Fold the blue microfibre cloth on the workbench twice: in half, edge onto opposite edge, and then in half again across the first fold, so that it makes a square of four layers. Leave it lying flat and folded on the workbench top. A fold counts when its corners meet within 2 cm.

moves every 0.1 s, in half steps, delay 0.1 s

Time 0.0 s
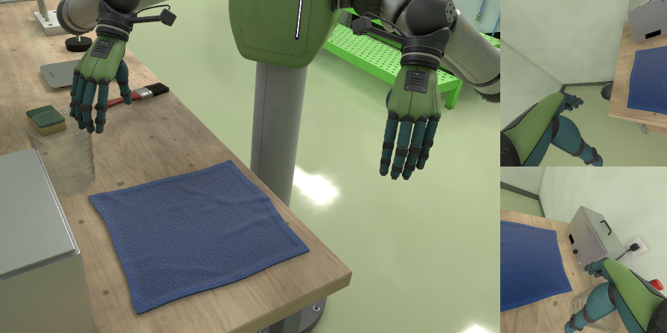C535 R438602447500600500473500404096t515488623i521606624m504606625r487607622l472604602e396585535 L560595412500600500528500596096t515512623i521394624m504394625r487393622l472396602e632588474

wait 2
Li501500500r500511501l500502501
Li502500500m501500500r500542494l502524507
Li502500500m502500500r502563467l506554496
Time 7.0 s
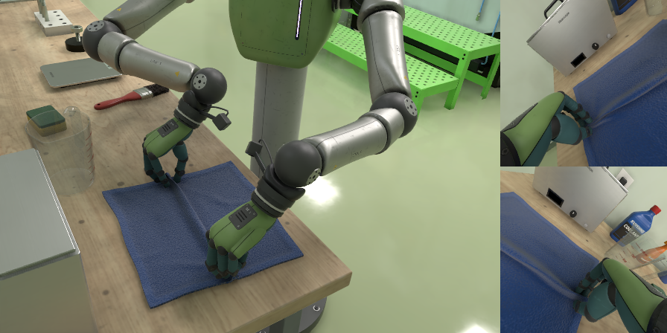C535 R461642447498600498413498451010t514522624i521548625m504548625r488547622l472549609e416593514 L495643388497600498587503549003t515465626i525448626m507447626r490460566l478461560e577604460

Rt502522495i499491496m500496498 Lt500489497i498503499m499503498r500500499
Rt502519495m500496498 Lt501481495i497507498m499506496r500500497l501500497
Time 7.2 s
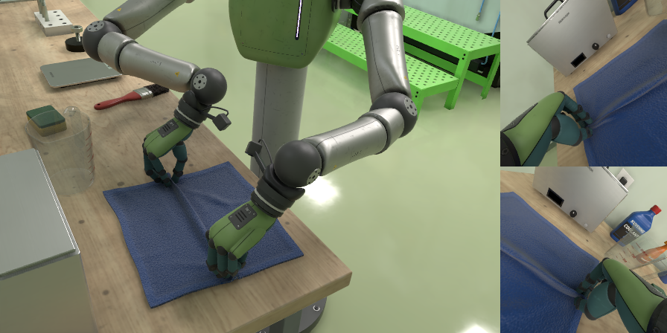C535 R461642447498600498413498451003t515529624i521546624m504548624r488547622l472549609e417593514 L495643388497600498587503549003t515466626i525449626m507449627r490460566l478461560e577604460

Rt502518495m501495498 Lt502475491i497510496m498509494
Lr500500497
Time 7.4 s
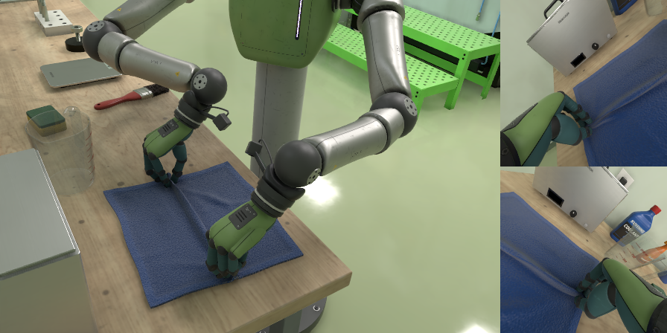C535 R461642447498600498413498451001t515530624i522546624m504547624r488547622l472549609e417593514 L495643389497600498587503549001t515465626i524449626m507447626r490460564l479461558e577604460

Lr500500497l501500497
Rt501518495 Lt502477492r500500497
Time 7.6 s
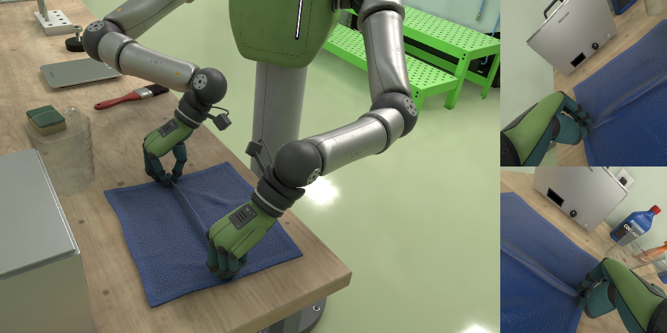C535 R461642447498600498413497451001t515530624i522546624m505547624r488547622l472549609e417593514 L495643389497600498587503549000t515464625i524448626m505448625r490460563l479461557e577604460

Lr500500497l500500498
Rm500495498 Lr500500497l500500498
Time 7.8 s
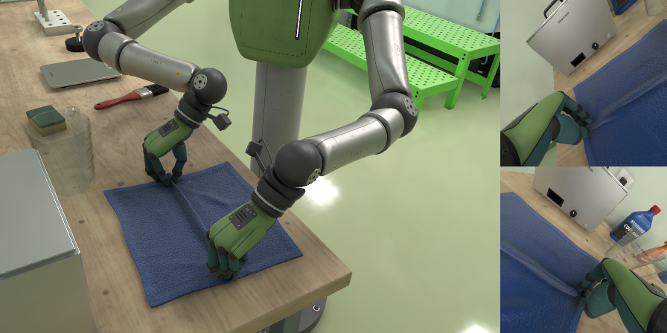C535 R461642447498600498413497451001t515530624i522547624m505547624r488547622l472549609e417593514 L495643389497600498587503549000t515464625i524448626m505448625r491460561l479461555e577604460

R496496499 L500496498l500500498
R496476499 L498478498r500499498l500499498
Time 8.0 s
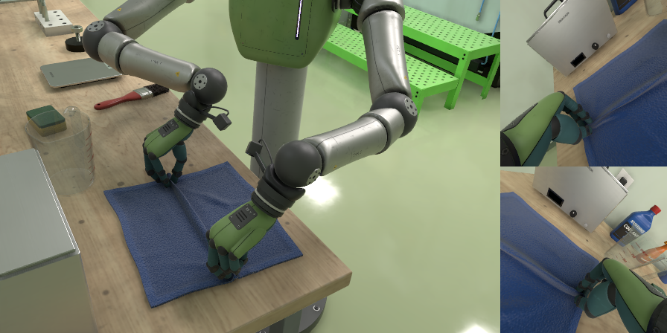C535 R461642447498600498413498451001t515531624i522547624m505547625r488547622l472549609e417593514 L495643389498600498587503549000t515463626i524448626m505448625r491460559l479461554e577604460

R492456497t501518495 L495456495500500502500
R489444494500500502500e491466493 L491442495497500506500r499499498l500499499
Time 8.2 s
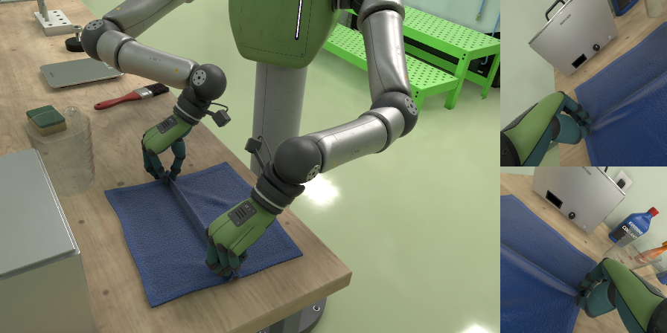C535 R460639447498600498413497451001t516531624i522547625m505547625r488547622l472549609e416592513 L495640388498600498587503549000t515463626i524448626m505448625r491460558l479460553e577603459

R479436489499500504500e487456492 L481436489497500508500r499499499l500499499
R470428483497500504500e481440493 L472430482495500509500
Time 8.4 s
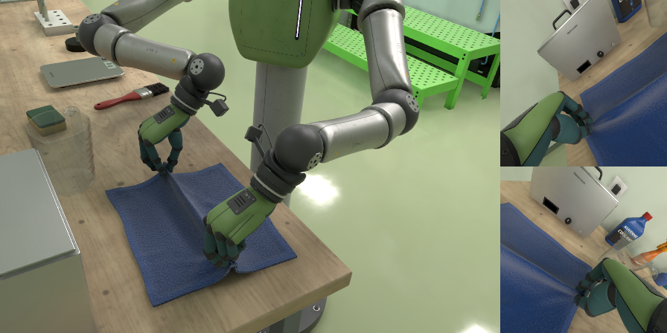C535 R458632446497600498413496451001t516532624i522548625m505547625r488547622l472549609e415589513 L493633387495600497587506549000t515463626i524448626m505448625r490459557l479459552e576602458

R461430478497500504500e480436497 L463430478492500511500r500498499l500499499
R455432475497500504500t501518494e482446501 L457432476492500513500
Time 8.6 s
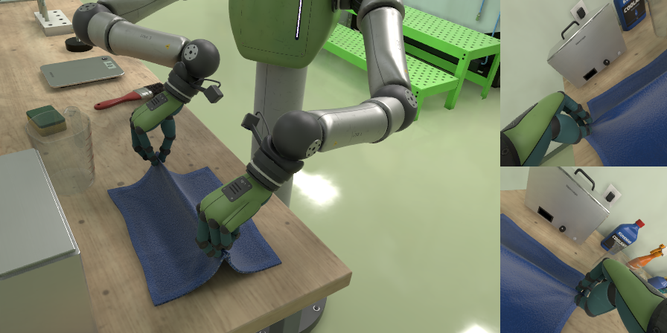C535 R455624444495600497413495451001t516532624i522548625m505547625r488547622l472549609e413583512 L490625385491599495587510549000t515463625i524448626m505448625r490459557l478459552e574599457

R449438472497500504500e483458506 L453438473494500513500
R446440472497500504500 L448440470492500513500
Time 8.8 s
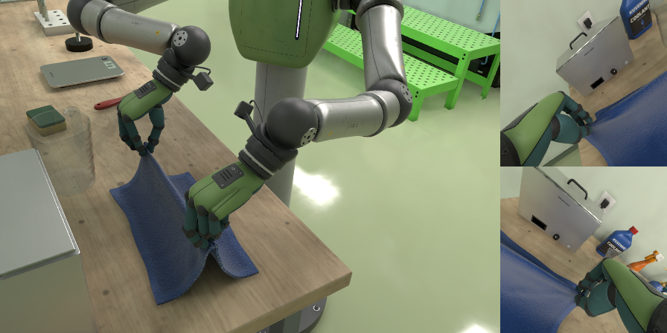C535 R450617441494600496413493451001t516532624i522548625m505547625r488547622l472549609e411577512 L485618382486599492586516549000t515463625i525448626m505448625r490457556l478458551e571595455

R446448472499500504500 L450448470492500511500
R449456472499500504500 L452456471494500511500
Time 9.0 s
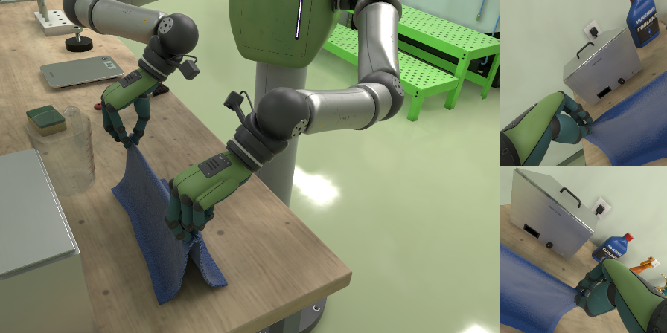C535 R443611438493600496413491451001t516532624i522548625m505547625r488547622l472549609e409573513 L479611379482598490585521548000t516463625i525447626m505448625r490457556l478458551e565591454

R457464476497500504500 L459466474495498509500
R466476483 L468476481
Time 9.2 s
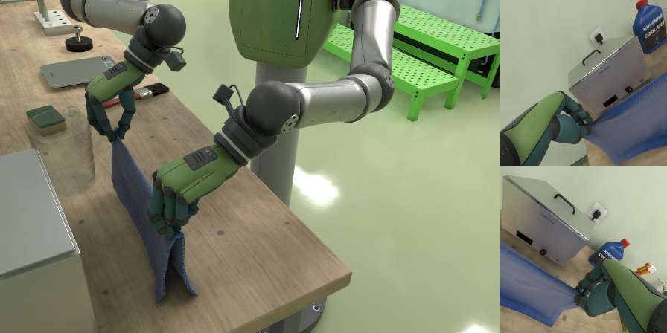C535 R438606435491600496413490451001t516532624i522548625m505547625r488547622l472549609e408570514 L473607376478597488584525548000t516462625i525447626m505448625r490457556l478458551e559587454

R477484489 L478484487498500502500
hold
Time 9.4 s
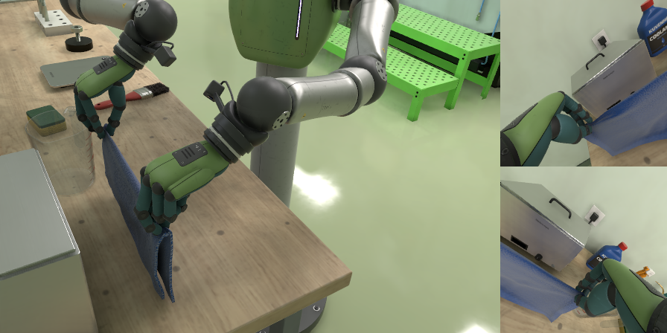C535 R435604433491599495413489451001t516532624i522548625m505547625r488547622l472549609e408568514 L470605374477596487584526548000t516462625i525447626m505448626r490457556l478458551e555583454

hold
R500500500
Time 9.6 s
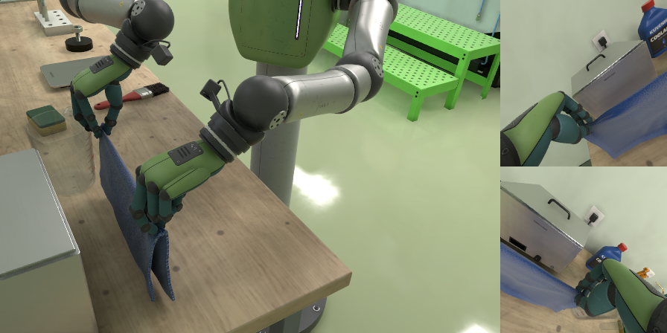C535 R434603433491599495413490451001t516532624i522548625m505547625r488547622l472549609e407568514 L469604374477596487584526547000t516462625i525447626m505448626r490457556l478458551e553581454

L500500500
hold
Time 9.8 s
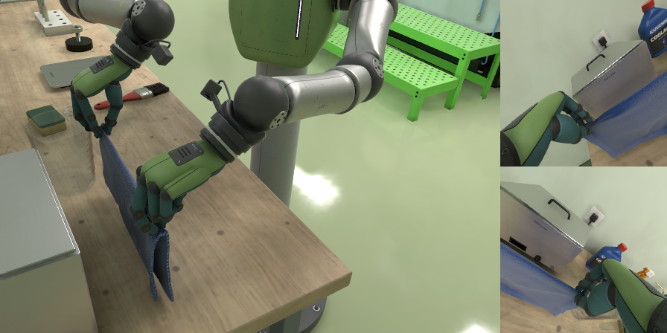C535 R434603433491599495413489451001t516532624i522548625m505547625r488547622l472549609e407568514 L470604374477596487584527548000t516462625i525447626m505448626r490457556l478458551e553582454

R504502503 L504500501
R517508511 L517506509
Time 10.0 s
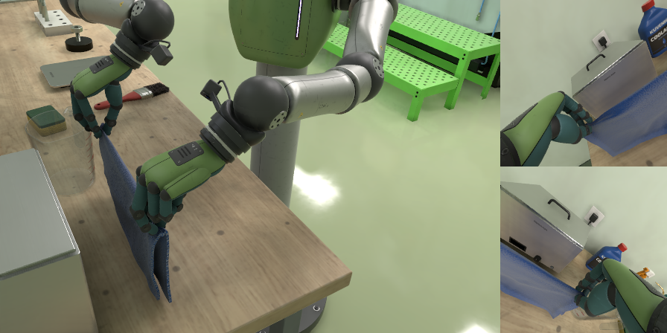C535 R434603433491599495413489451001t516532624i522548625m505547625r488547622l472549609e407568514 L470604374477596487584527548000t516462625i525447626m505448626r490457556l478458551e553582454

R532514519 L532514517
R547520525500500502500 L547522525
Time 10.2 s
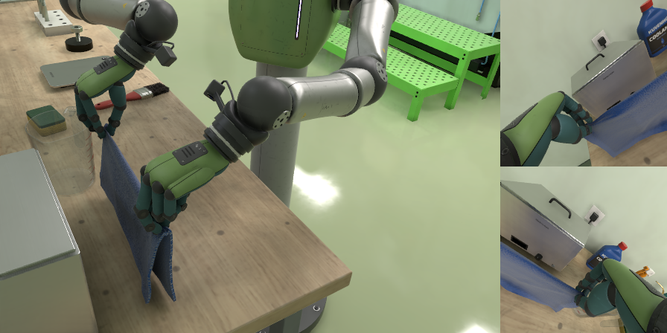C535 R436605434491599495413489451001t516532624i522548625m505547625r488547622l472549609e408568514 L472605375477596487584527548000t516462625i525447626m505448626r490457556l478458551e556583454

R554524530497500506500e512506490 L556526530
R562526535497500506500e514488486 L562528533500500502500e583548510
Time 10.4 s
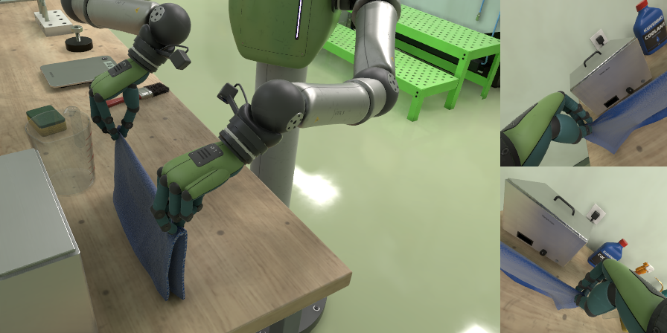C535 R442607437490599494414488451001t516532624i522548625m505547625r488547622l472549609e409570513 L477608378477596486584527548000t516462625i525447626m505448626r490457556l478458551e562589454

R566530536497500506500e519478479 L566532536
R564536536497500508500e524476475 L566538536
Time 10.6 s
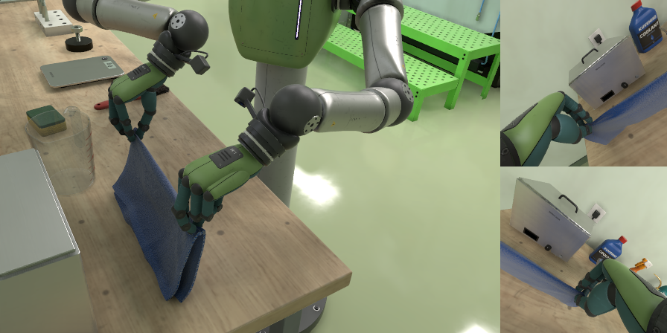C535 R449610441487599492414485451001t516532624i522548625m505547625r488547622l472549609e410569512 L484611382476596486583528548000t516462625i525447626m505448626r490457556l478458551e571594455

R560544535497500506500e530476472 L560544535500500500500
R558548533497500506500e537478471 L558550533
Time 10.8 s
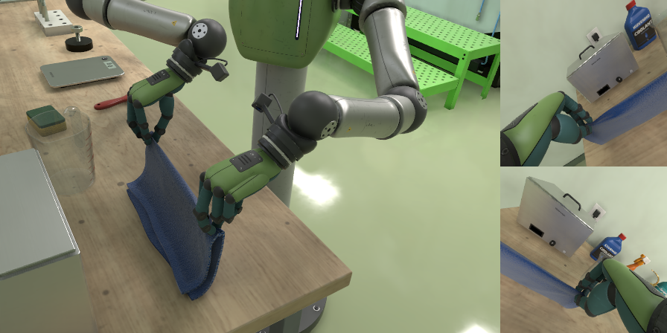C535 R455614445484598491414482452000t516532624i522548625m505547625r488547622l472549609e413567509 L491615385476596486583528548000t516462625i525447626m505448626r490457556l478458551e580599457

R556550530497500506500e543482468 L556552530500500502500
R552554530497500506500e547484466 L554556530
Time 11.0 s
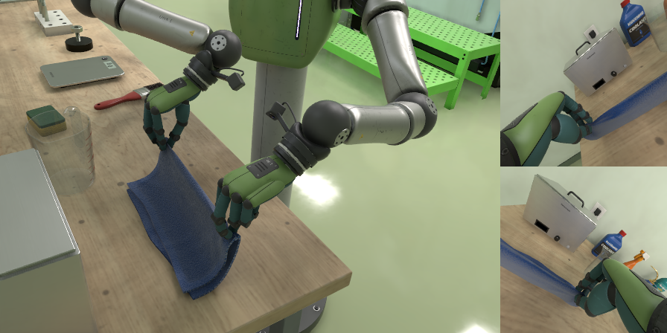C535 R462620448482598489415479452000t516532624i522548625m505547625r488547622l472549609e417564506 L497621389476596486583528548000t516462625i525447626m505448626r490457556l478458551e587604460

R552556530497500508500e554490465 L552558530
R552554530497500508500e553512467 L553554528500502502500
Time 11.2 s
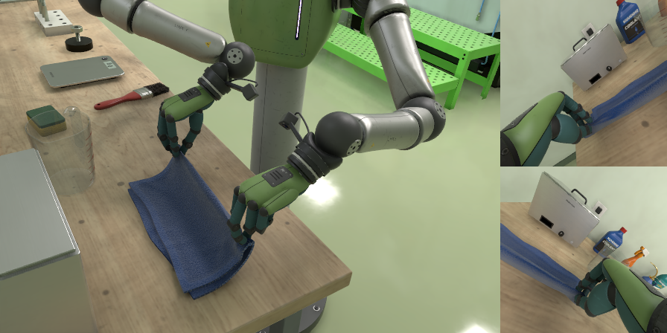C535 R467626451480597488415476452000t516532624i522548625m505547625r488547622l472549609e422562502 L503627392475596485583529548000t516462625i525447626m505448626r490457556l478458551e594608464

R552548530497500506500 L553548528
R549542527499500504500 L547540527
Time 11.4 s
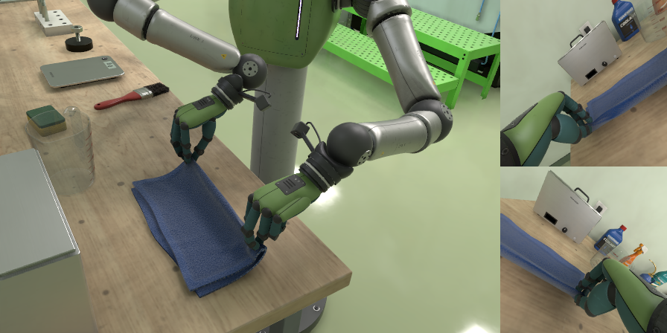C535 R473632455477596487416473453000t516532624i522548625m505547625r488547622l472549609e428563498 L508633395474595485583530547000t516462625i525447626m505448626r490457556l478458551e600611468

R539534524499500504500 L539534524498500500500
R530524517499500504500 L532524517
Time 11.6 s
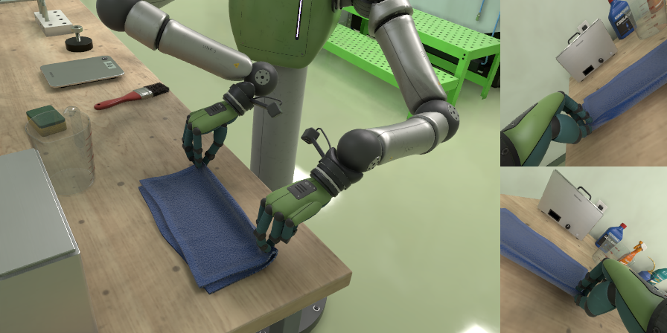C535 R478636458475596486416472453000t516532624i522548625m505547625r488547622l472549609e433568496 L513637398474595485583530547000t516462625i525447626m505448626r490457556l478458551e605613472

R523514511 L523516511
R511508508500500502500 L511508506
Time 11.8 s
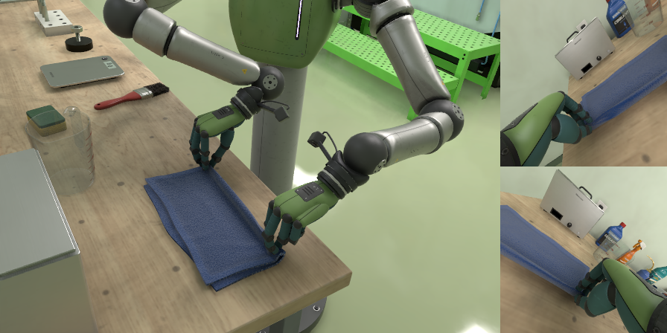C535 R480638459474596486417471453000t516532624i522548625m505547625r488547622l472549609e437571495 L516639400474595484583530547000t516462625i525447626m505448626r490457556l478458551e609614475

hold
R500500500
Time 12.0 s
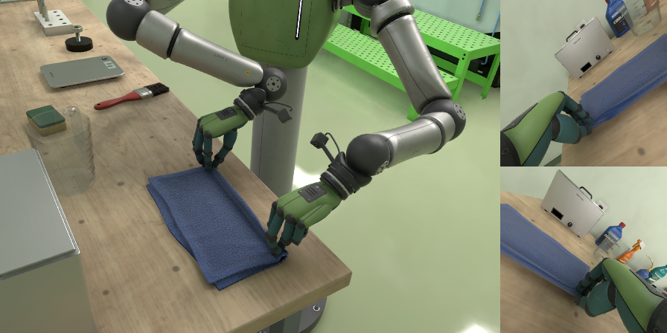C535 R482639460474595486417470453000t516532624i522548625m505547625r488547622l472549609e438572494 L517640400474595484583530547000t516462625i525447626m505448626r490457556l478458551e611614476

hold
R498496498 L498496498
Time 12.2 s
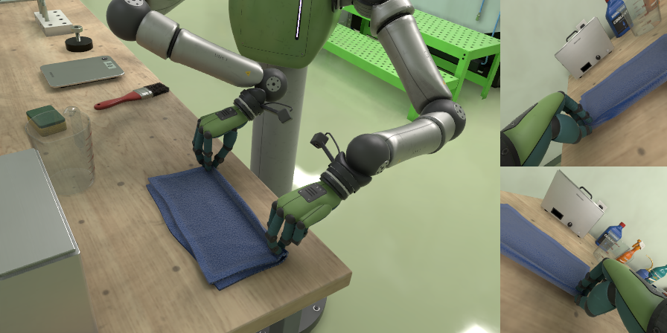C535 R482639460474595486417470453000t516532624i522548625m505547625r488547622l472549609e438572494 L517640400474595485583530547000t516462625i525447626m505448626r490457556l478458551e611614476

R491482495e492476501 L491482495
R481462489501500496500e484448502 L483464489500500502500
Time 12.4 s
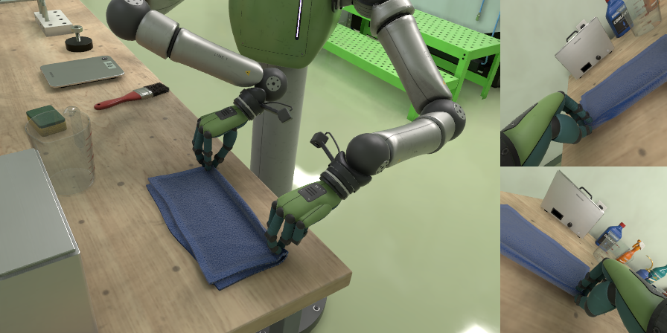C535 R482638459474595486417470453000t516532624i522548625m505547625r488547622l472549609e438572494 L517639400474595485583530547000t516462625i525447626m505448626r490457556l478458551e611614475

R470446482506500489500e462430513 L474446484494500511500
R459434474511500479500e439434530 L467436477489500519500
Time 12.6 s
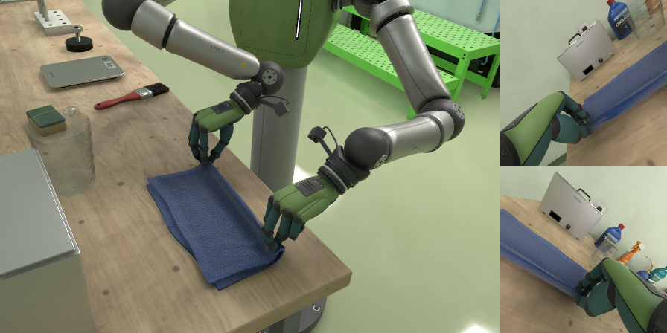C535 R479633458476596486416472453000t516532624i522548625m505547625r488547622l472549609e437566495 L515634399472595484582532547000t516462625i525447626m505448626r490457556l478458551e609613474

R448430466516500472500e427428542 L460432470486500524500
R439430459518500470500e428428550 L453430465484500528500
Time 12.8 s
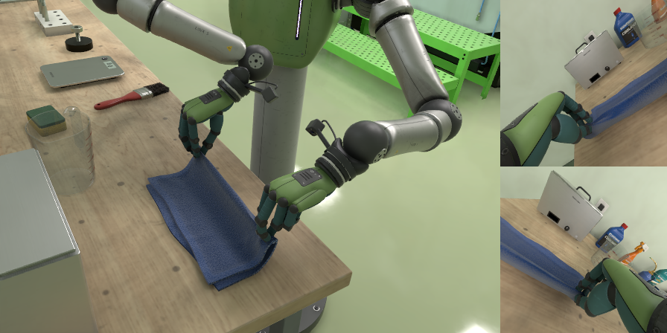C535 R475626455484598491414482452000t516532624i522548625m505547625r488547622l472549609e430559497 L510627396465591480580541545000t516462625i525447626m505448626r490457556l478458551e607613472

R438434457517500468500e434452551 L449436462484500528500
R432438452517500468500e438474552 L444440457483500530500
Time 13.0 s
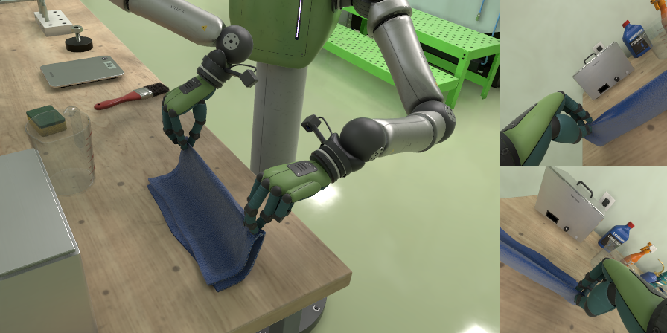C535 R470621452493600497413492451000t516532624i522548625m505547625r488547622l472549609e423551503 L506621393458587476576549543000t516462625i525447626m505448626r490457556l478458551e603613471

R427448449517500468500e449490543 L440450455483500530500
R427456449517500468500 L438456453483498530500
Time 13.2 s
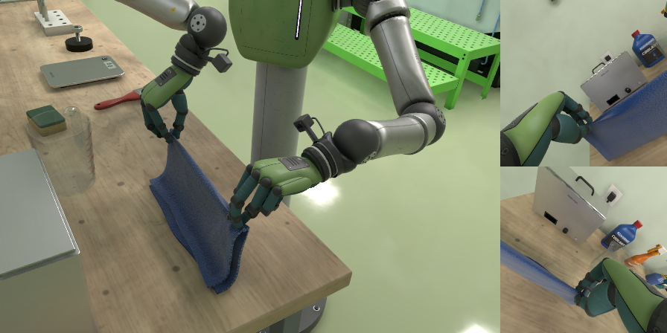C535 R463614447505600503413506451000t516532624i522548625m505547625r488547622l472549609e416548508 L499614388448581471570559540000t516462625i525447626m505448626r490457556l478458551e597614469

R426466451517498470500 L436468454484498528500
R430478455514498474500 L439478459484500524500
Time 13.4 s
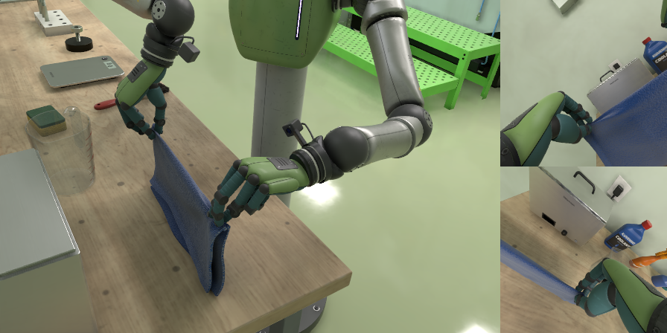C535 R454607440520597511415523452000t516532624i522548625m505547625r488547622l472549609e411548512 L490607381438570465561571535000t516461625i525447626m505448626r490457556l478458551e590614468

R443492463511500479500 L452490467487500518500
R457500474508500485500 L463496474492498515500
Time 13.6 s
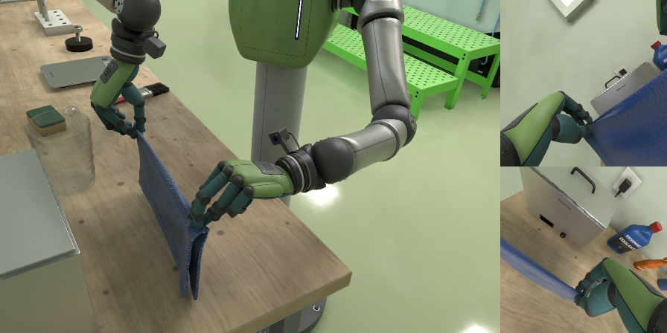C535 R447605435529594516418533453000t516532624i522548625m505546625r488547622l472549609e410549513 L484605377432563462555578531000t516461625i525447626m505448626r490457556l478458551e581615467

R478502487505500493500 L480502487495498507500
hold
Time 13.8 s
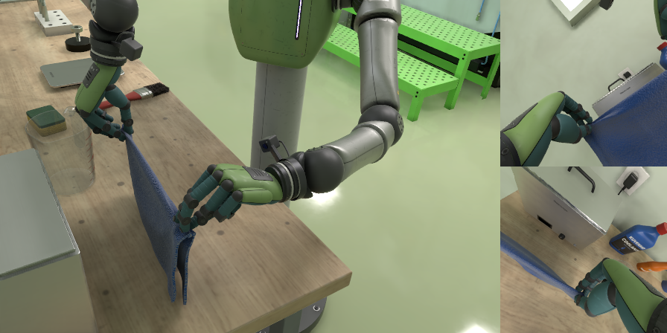C535 R443605433534592519420539454000t516532624i522548625m505546625r488547622l472549609e409551513 L480605375430559460551581529000t516461625i525447626m505448626r490457556l478458551e574615467

hold
hold
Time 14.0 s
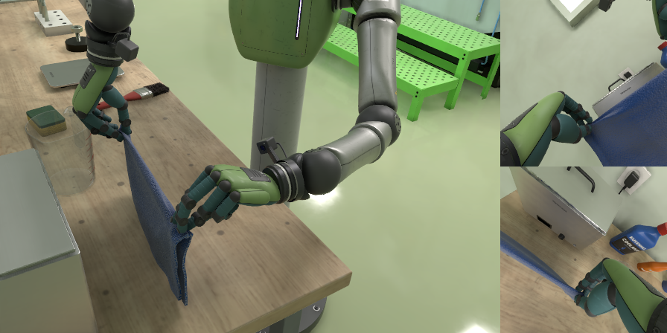C535 R443605433534592520420539454000t516532624i522548625m505546625r488547622l472549609e410551513 L480605375430558460551581529000t516461625i525447626m505448626r490457556l478458551e573615467

hold
hold
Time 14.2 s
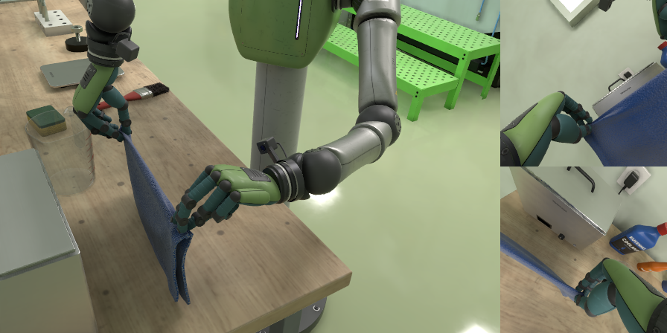C535 R443605433534592519420539454000t516532624i522548625m505546625r488547622l472549609e410551513 L480605375430559460551581529000t516461625i525447626m505448626r490457556l478458551e573615467

R504506503503500492500 L506506503497500504500
R507512505508500485500 L511512506495500509500
